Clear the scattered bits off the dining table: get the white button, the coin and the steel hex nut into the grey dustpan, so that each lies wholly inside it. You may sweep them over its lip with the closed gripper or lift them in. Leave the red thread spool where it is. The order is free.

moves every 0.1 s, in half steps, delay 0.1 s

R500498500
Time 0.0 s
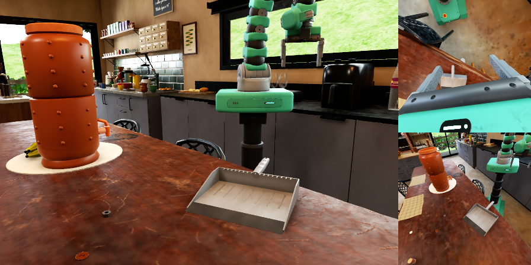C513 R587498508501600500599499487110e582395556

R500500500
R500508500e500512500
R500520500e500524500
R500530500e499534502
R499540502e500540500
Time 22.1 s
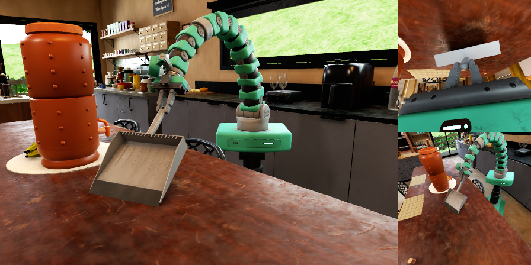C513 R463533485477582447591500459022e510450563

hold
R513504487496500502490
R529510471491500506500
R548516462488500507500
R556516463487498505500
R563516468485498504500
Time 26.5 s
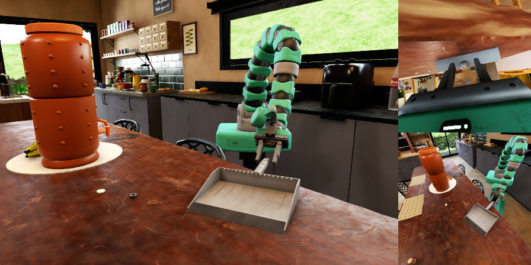C513 R547573468463558427589500455045e583478536

R500494500
R499470502
R494440501
R477418494500502500500
R456416487
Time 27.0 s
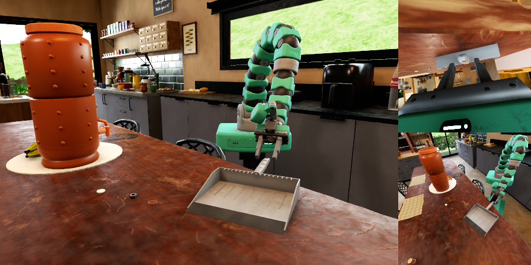C513 R546565468463558427589500455045e584471541

R429434476
R411456471503500499500
R400482466504498498500
R398492469504496498500
R396496468504494498500
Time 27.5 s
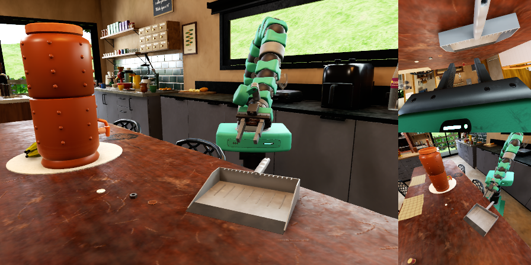C513 R525553461464561429589500455045e561464539

R399496467503492499500
R396498468501492498500
R395496465502492497500
R396498468504494498500
R396494468503496499500
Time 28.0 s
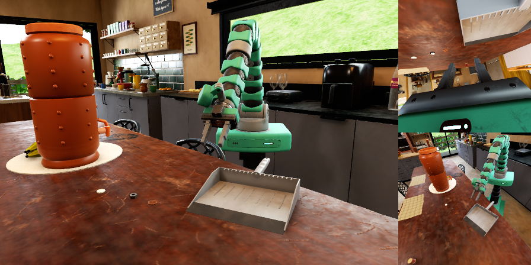C513 R498553451470564429592500461045e529466536

R398500469504500498500
R396498468504504498500
R400498466503508499500
R399502467503512499500
R402504467503512499500
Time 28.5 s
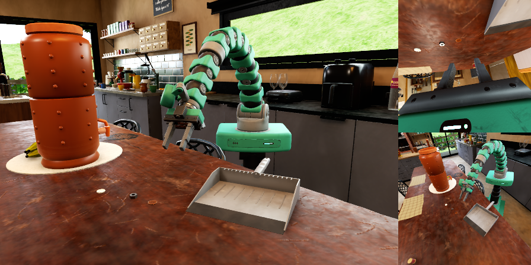C513 R470553443470568433591500458045e511474530

R404516466503510499500
R417538470500504500500
R435564475
R462582484
R484582492
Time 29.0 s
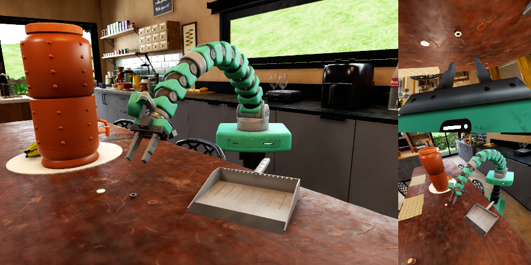C513 R447563435467570436589500454045e498490521

R499572497
R503552499
R504524501500500500500
hold
hold
